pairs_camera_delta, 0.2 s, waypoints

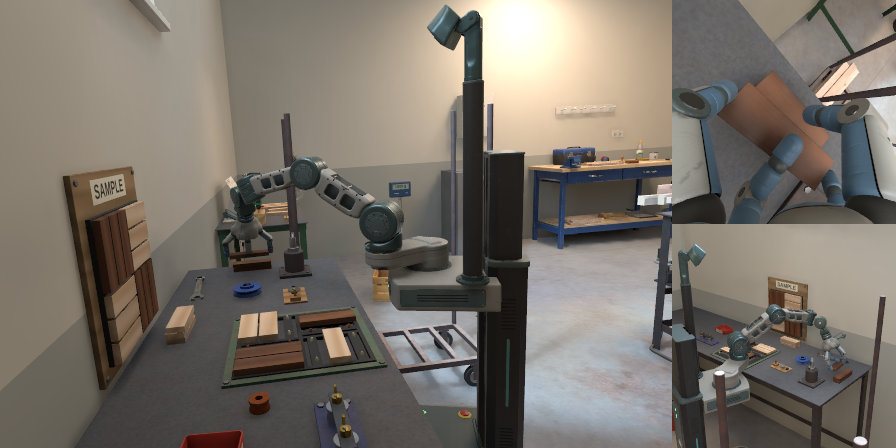R -328 104 1621, -6 78 63, 97 -9 21, 140, tips 0 -78 157, 41 0 158, 0 81 157, 13 0 136. Base. Camera 467, -6 -98 -19

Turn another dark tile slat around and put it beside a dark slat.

position x=+8 y=-16 z=-90 rotation rx=-1.4 ry=-25.8 rz=-5.0 grip=-15 thumb thumb_x=+0 thumb_y=+6 thumb_z=+1 index index_x=+0 index_y=+0 index_z=+0 middle middle_x=+0 middle_y=-10 middle_z=+2 ring ring_x=+0 ring_y=+0 ring_z=+0 | base forward=+0 left=+0 turn_left=+0.0
